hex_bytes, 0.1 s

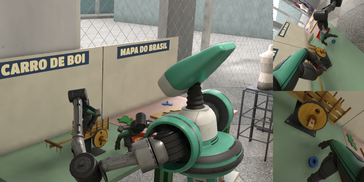R -27 780 1651, 0 100 0, -59 0 80, 96, tips 15 -12 123, 24 106 124, 6 106 125, -10 40 66, -22 39 60. L -194 593 1476, -27 94 21, -57 3 -82, 1, tips 15 -38 124, 23 -52 125, 5 -57 125, -10 -43 56, -22 -42 51. Camera 817, 1 27 96, 100 -4 0

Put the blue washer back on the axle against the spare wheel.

7F27F981E8008008000177FD8568178017CC80D8017E4800800800800800800800800800800800800800FFF800800800800800800800800800800800800800800800
